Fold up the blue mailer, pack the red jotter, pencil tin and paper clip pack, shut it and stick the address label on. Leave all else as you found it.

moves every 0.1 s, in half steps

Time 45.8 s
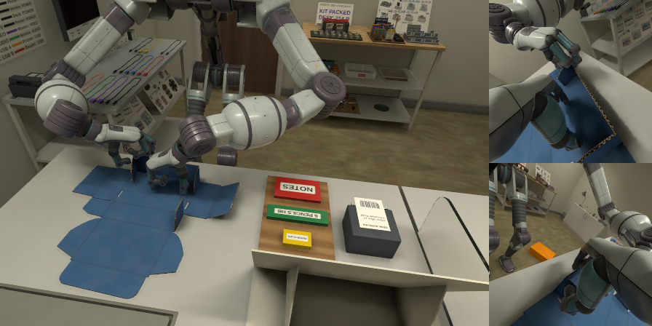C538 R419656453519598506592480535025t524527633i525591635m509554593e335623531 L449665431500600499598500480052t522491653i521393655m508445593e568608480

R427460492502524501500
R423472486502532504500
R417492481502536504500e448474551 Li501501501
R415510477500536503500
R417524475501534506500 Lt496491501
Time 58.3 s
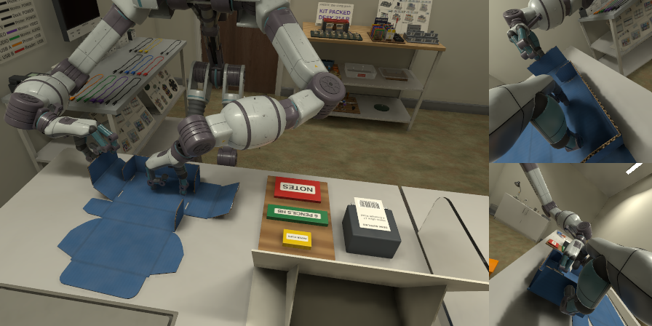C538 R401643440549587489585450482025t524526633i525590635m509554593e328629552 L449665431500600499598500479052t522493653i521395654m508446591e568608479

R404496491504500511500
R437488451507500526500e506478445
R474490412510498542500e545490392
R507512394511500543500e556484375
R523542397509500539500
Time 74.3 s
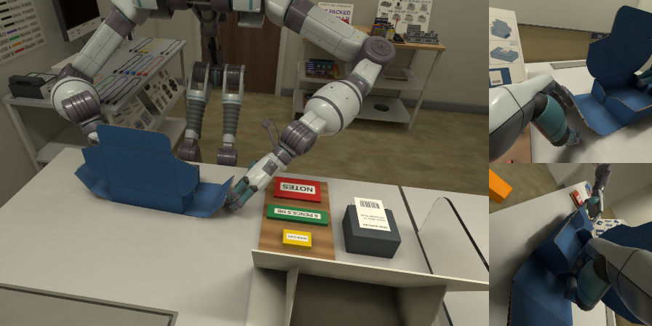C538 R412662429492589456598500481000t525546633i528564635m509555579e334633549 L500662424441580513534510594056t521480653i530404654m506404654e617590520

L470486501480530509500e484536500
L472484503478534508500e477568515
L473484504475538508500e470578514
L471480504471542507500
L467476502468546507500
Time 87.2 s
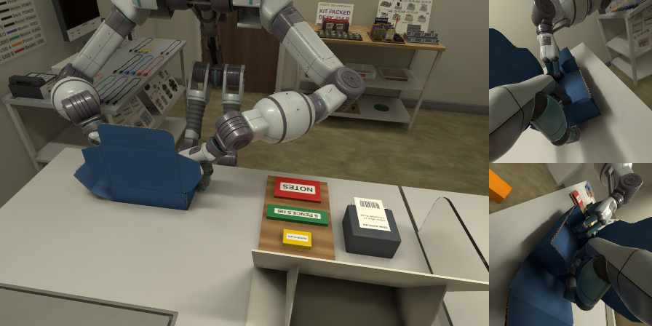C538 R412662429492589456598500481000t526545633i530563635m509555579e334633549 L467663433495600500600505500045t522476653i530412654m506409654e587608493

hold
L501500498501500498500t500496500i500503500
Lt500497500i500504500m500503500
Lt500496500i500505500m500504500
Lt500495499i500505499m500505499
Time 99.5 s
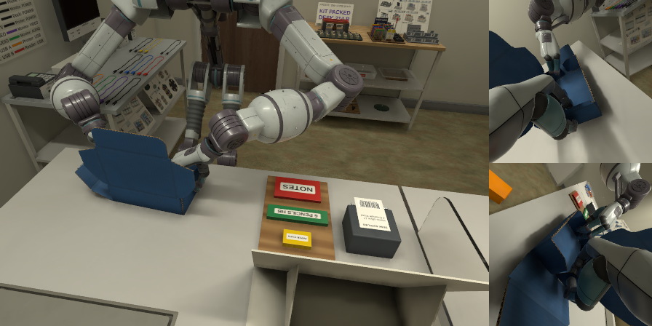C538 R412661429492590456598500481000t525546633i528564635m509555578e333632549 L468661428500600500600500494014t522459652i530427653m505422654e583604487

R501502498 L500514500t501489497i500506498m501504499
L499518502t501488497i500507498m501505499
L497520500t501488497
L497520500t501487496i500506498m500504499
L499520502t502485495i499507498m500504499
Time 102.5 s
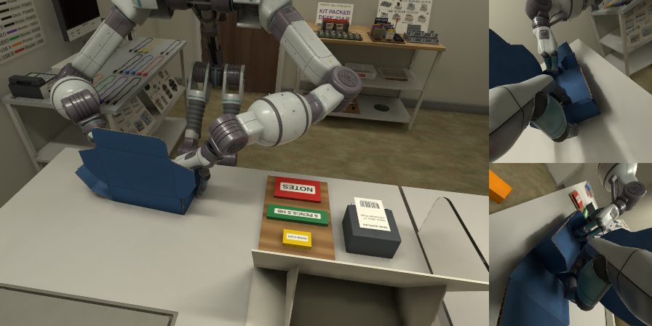C538 R412661429492590456598500481000t525546633i528564635m509555578e334632548 L468664428500600500600500493034t522468653i530415655m506412655e583605488

hold
L500500500m500504499
hold
L500498500t500502500i500498500m500501499
L500476490500508500500t500504500i500496500m500499499
L502448478500516500500m500498499
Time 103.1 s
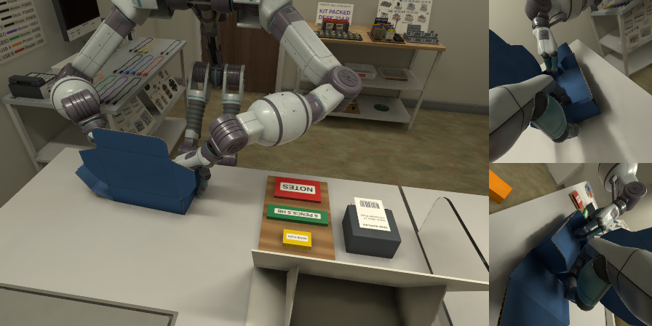C538 R413661429492590456598500481000t525546633i528564635m509555578e334632548 L468662427500600500600500491035t522470653i530414655m506414654e583604487

L504426483500514500500m500498500
L511418493502508501500e510462485
L525426498502504510500
L535442495503504518500
Rt502521488i504481486 L528468497504502514500
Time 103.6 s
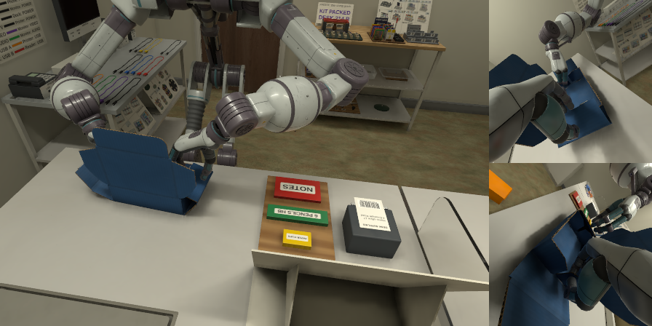C538 R412661429492589456598500481000t525546633i528564635m509555578e334632548 L472643424493600501598507483040t521472653i530412655m506412654e586598486

L513488497502502507500
L501500498
hold
L500500500
hold
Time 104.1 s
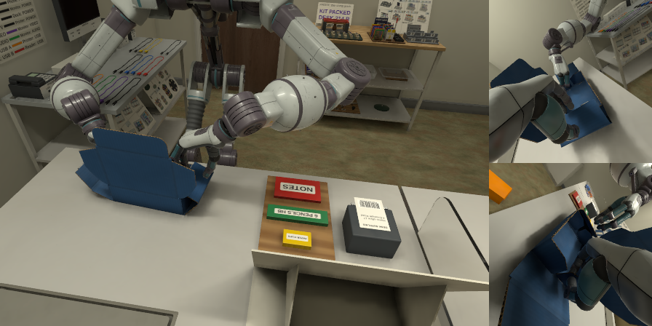C538 R412661429492589456598500481000t525546633i528564635m509555578e334632548 L473641424490599502598511482040t521472653i530412655m506412654e587598487

hold
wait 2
Lt500504501i500495501m500504498
Lt499516502i497482502m501519486
Lt500527502i494470501m502529466
Lt501531499i493470498m502528448
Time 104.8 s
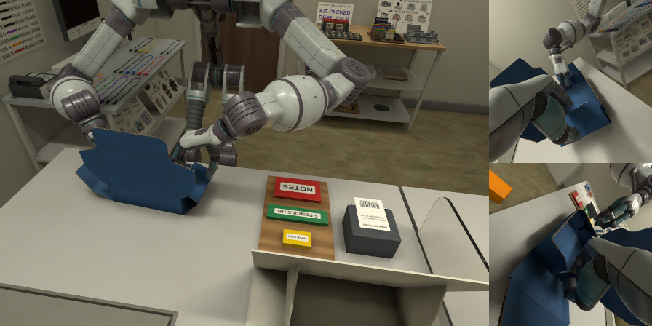C538 R412661429492589456598500481000t525546633i528564635m509555578e334632548 L474641424490599502598511482053t521486655i527394657m506431639e587598487

Lt501527497i495476496m502513458
Lt500517497m501504480
Li499494498m500502492
Lm500501495
Lm500500495
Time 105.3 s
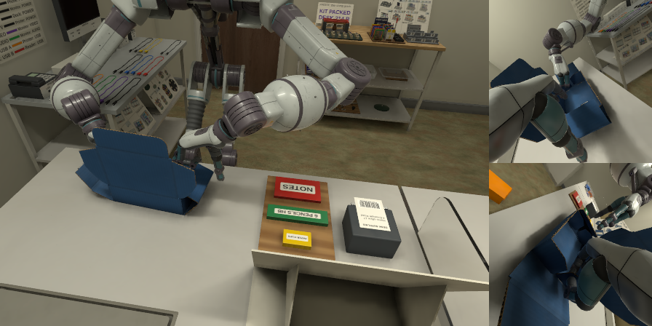C538 R412661429492589456598500481000t525546633i528564635m509555578e334632548 L474641424490599502598511482084t521513652i522371653m508446596e587598487

hold
hold
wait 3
L507504501502500507500t500492502i500510502
L516506503503500513500t500488502i500513502
L520508504504500514500t500486501i500515501
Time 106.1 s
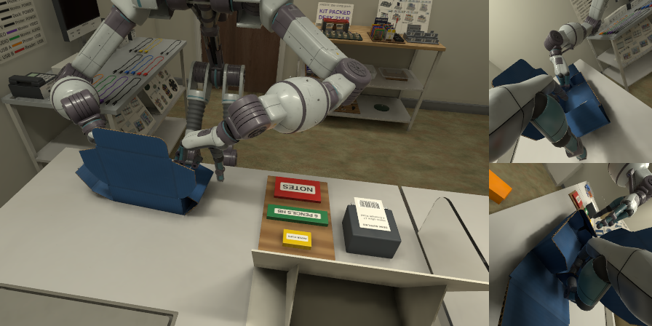C538 R412661429492589456598500481000t525546633i528564635m509555578e334632548 L475642425485599503597515482075t521507653i522379654m508445593e589599489

L517506504503500515500t500488500i500512500
L516508503503500515500t500490500i500511500
L516508503504500514500t500490500i500510500
L517508501504502514500t500490500i500511500
L517510501504502517500t500489500i500506500
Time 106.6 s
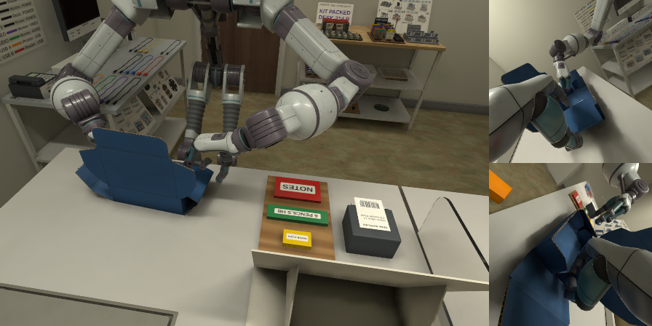C538 R412661429492589456598500481000t525546633i528564635m509555578e334632549 L479643426472596506594529482048t522490653i522397654m508445593e593602495

L516512503503500518500t500490500i500505500
L513514503503500518500t500499500i500504500e509516520
L510516500505500519500t500489499i501516499m500500497e503518518
L507518498505500519500t500501500i500502500m500500499
L504520498505500519500t500497500i500502500
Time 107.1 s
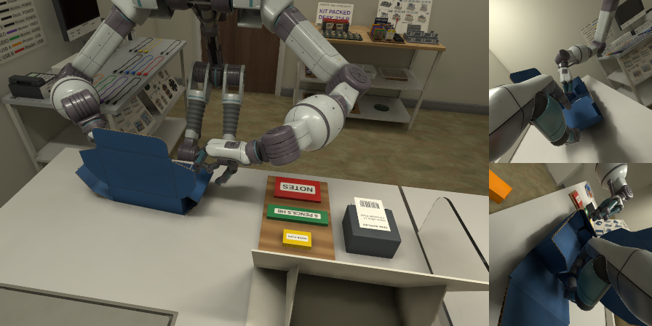C538 R412661429492589456598500481000t525546633i528564635m509555578e334632549 L482646426456589510588545483030t522478653i523410654m508445591e594608500

L502518501504500517500t500502500i499493500m500500502
L503510500502500510500m500500501
Li499497500
L500500500
hold
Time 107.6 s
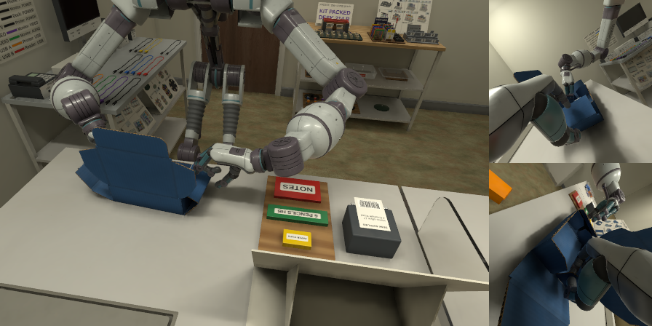C538 R412661429492589456598500481000t525546633i528564635m509555578e334632549 L482649426449585512584553484035t522480653i521404654m508445593e593612502

hold
hold
L490514500502502520500
L477526502505504535500
L465528508504504527500
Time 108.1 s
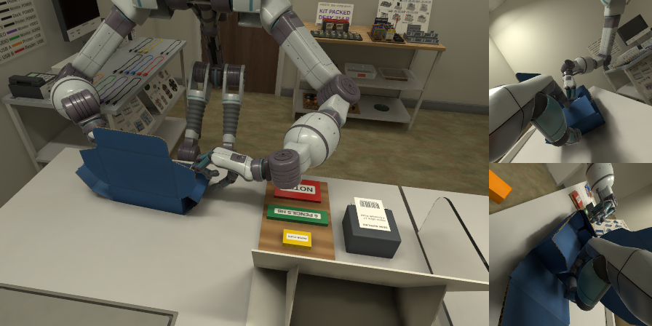C538 R413661429492589456598500481000t525546633i528564635m509555578e334632549 L478651427437576514574565484035t522480653i521403654m508445593e589618504

L460510508499502507500e479516493
L456500510497502487500
L456500510495500475500
L460506508491500464500
L465512508491500461500
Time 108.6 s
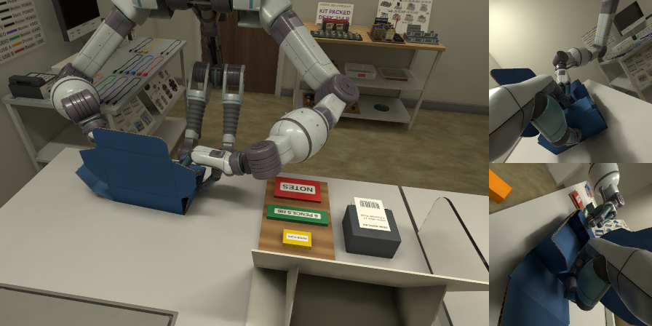C538 R413661429492589456598500481000t525546633i528564635m509555578e334632548 L468654429452587511585549480036t522481653i521403654m508445593e586616499

L478508505493500474500
L490504502497500487500
R500502500
hold
hold
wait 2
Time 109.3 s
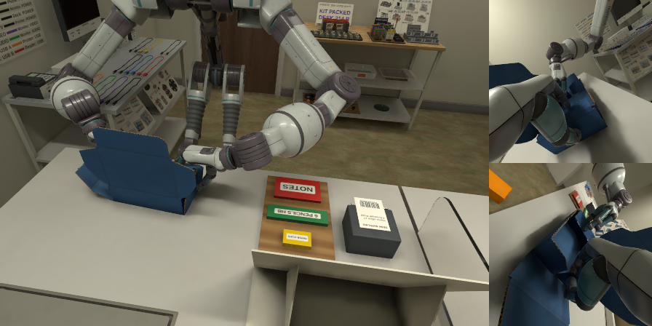C538 R413661429492589456598500481000t525546633i528564635m509555578e334632549 L466655430460591509589541480036t521481653i521403654m508445593e586612495

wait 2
Lt499499500
Rt501520489i504480486
hold
L498500499t500498500
L498502499t500499500i500503500
L501506498500500497500i500505500
L503510500498500496500i500500501
L503512500498500496500t501493500i501504500m500500499
L501512498498500493500m500500497e501490493
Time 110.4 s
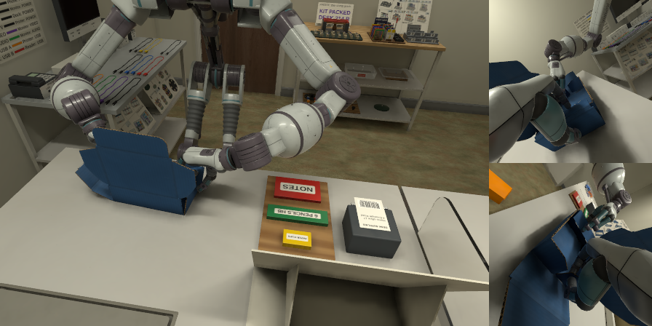C538 R412661429492589456598500481000t525546633i528564635m509555578e334632549 L467657429463592508590538479032t521478653i522406655m508446592e586612495

L498506499498500490500t501493499i501506499
L498504499499500489500t500495499i500507499m500500497
L498504499499500489500t499495499
L499502502497500487500m500500498
L500502500496500486500t500496500i501505500
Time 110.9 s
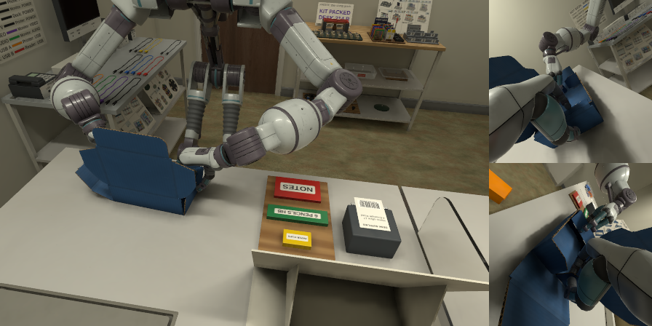C538 R412661429492589456598500481000t525546633i528564635m509555578e334632549 L467657429473596506594528479028t521475653i522408654m508445588e585609492

L501502498496500483500
L503504500497500482500
L504504498497500485500i500506499
L506504499497500487500t500499500i501507499
L506506499498500490500t500498499i500506499
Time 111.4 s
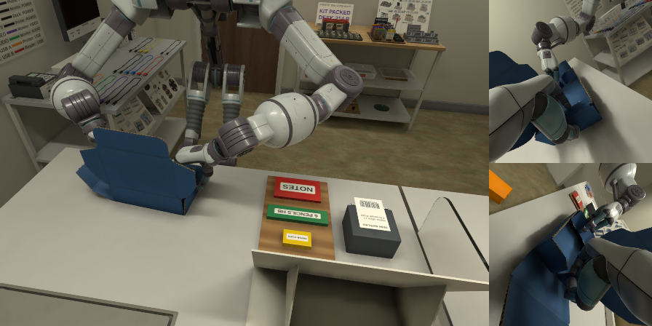C538 R413661429492589456598500481000t525546633i528564635m509555578e334632549 L468657429485599503596515478026t522472653i522407655m508445588e584605489

L506506499499500492500t500498500
L504504498499500492500
L507504498498500490500
hold
L506504499499500494500
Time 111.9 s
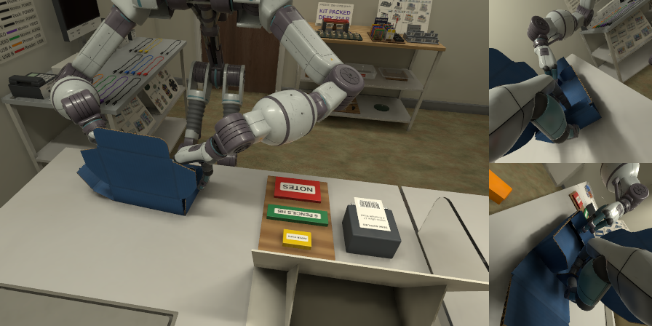C538 R413661429492589456598499482000t525546633i528564636m509555578e334632549 L468657429490600502597510478024t522470653i521406655m508445588e584603488

hold
hold
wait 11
L503506497500502500500
L503510497
L504510495
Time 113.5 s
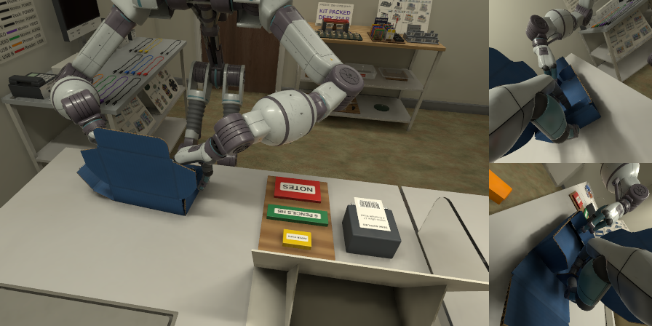C538 R413661429492589456598499482000t524546633i528564636m509555578e334632549 L468658429491600502597509477024t522470653i521407654m508445588e584603487

L504510495501502498500m500500501
hold
L504502498t500498499i501508499
hold
Lt500498500
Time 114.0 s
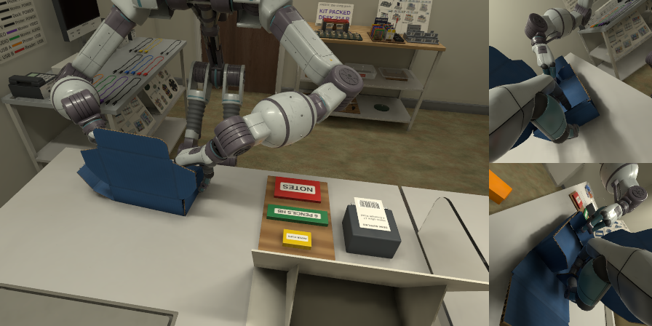C538 R413661429492589456598499482000t524546633i528564636m509555578e334632549 L469659428492600502597509477021t522469652i522410654m508445589e583604487

L504500498
hold
Lt500499500i501506500
hold
L504502498t500499500i501507500
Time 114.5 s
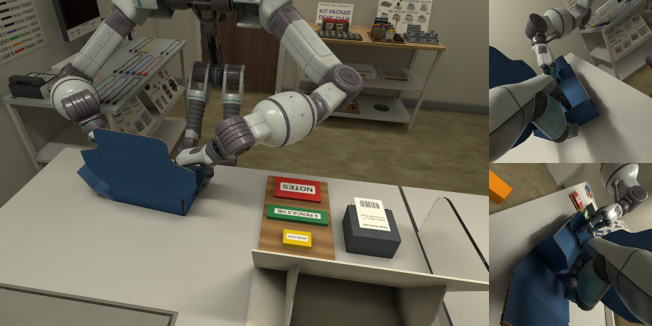C538 R413661429492589456598499482000t524546633i528564636m509555578e334632549 L470659428492600502597509476019t522468653i522411655m508445589e583604487

Lt500498500i501507499
Lt500498500i501507499
R500500500500500500500 L500500500t500497500i501507499
Li501507499
Li501507499
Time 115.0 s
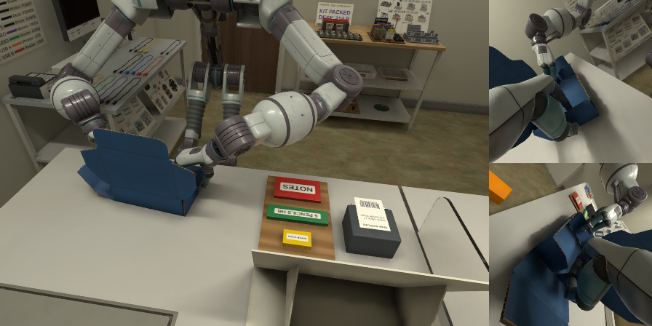C538 R413661430493589456598499482000t524546633i528564636m509555578e333632549 L470659428492600502597508476014t522465653i523415655m508445589e584603487

Lt500498499
Li500506499
hold
hold
L501502498
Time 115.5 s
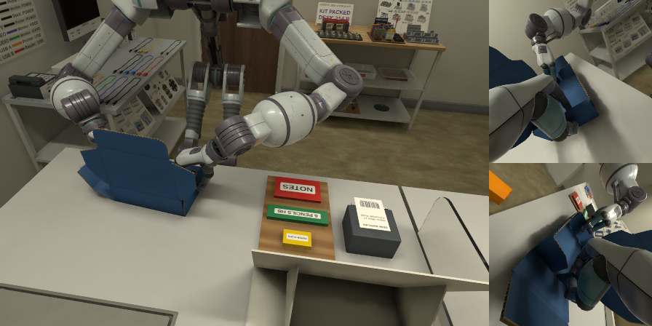C538 R413661430493589456598499482000t524546633i528564636m509555578e333632549 L470659428492600502597508477011t522463652i523417654m509445589e584603487

L504504498
hold
hold
hold
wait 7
L501506498499502502500
